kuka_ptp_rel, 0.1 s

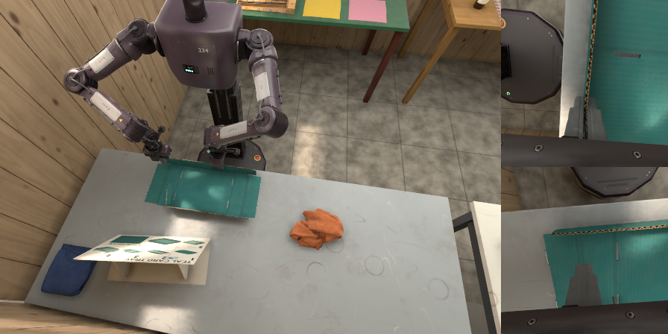R joints 66 51 -95 112 -72 -23 148, 365 -191 102, 1 0 -100, 0 100 0, 0. L joints 80 19 -127 107 -53 -22 84, 321 74 43, 4 0 -100, 100 1 4, 2. Torso joints 833. Base. Camera 924 356 1231, -46 -10 -88, -17 99 -3

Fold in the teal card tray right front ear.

R: PTP_REL {A1 -0.90, A2 1.16, A3 -0.40, A4 1.68, A5 0.63, A6 -1.20, A7 0.23}
R: GRIP(0.5)
L: GRIP(2.4)
